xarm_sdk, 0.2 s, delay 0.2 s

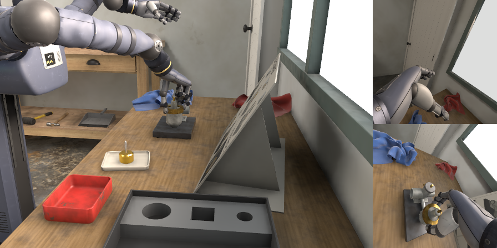R 552 -82 90, 0 0 -100, 63 78 0, 53, tips 14 13 124, 24 81 125, 6 81 125, -10 43 56, -22 42 51. L 489 241 346, 86 -15 -50, -30 -93 -23, 96, tips 15 12 123, 21 -106 124, 4 -106 125, -13 -107 122, -28 -104 102. Base. Camera 719 -1099 396, -12 94 -33, 99 13 1
right.set_servo_cartesian([552.4, -82.3, 90.4, -179.9, -0.2, 140.9])
right.set_gripper_position(466)
right.move_thumb(14.1, 13.1, 124.2)
right.move_index(24.5, 80.7, 125.4)
right.move_middle(6.1, 80.7, 125.0)
right.move_ring(-10.3, 42.8, 56.0)
right.move_little(-21.9, 41.5, 51.1)
left.set_servo_cartesian([489.2, 241.4, 346.1, -155.4, -56.9, -38.7])
left.set_gripper_position(850)
left.move_thumb(15.0, 12.0, 123.1)
left.move_index(21.1, -105.6, 124.2)
left.move_middle(3.9, -106.2, 125.3)
left.move_ring(-12.6, -106.9, 121.5)
left.move_little(-28.1, -104.4, 102.2)
base.move(0.0, 0.0, 0.0)

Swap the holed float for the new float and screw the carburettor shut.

right.set_servo_cartesian([552.0, -81.3, 90.3, -180.2, 0.0, 162.8])
right.set_gripper_position(334)
right.move_thumb(16.2, 23.4, 123.2)
right.move_index(23.6, 74.3, 124.9)
right.move_middle(6.1, 75.1, 124.0)
right.move_ring(-10.7, 42.6, 56.2)
right.move_little(-21.4, 41.3, 51.4)
left.set_servo_cartesian([488.9, 241.7, 346.2, -155.4, -57.0, -38.6])
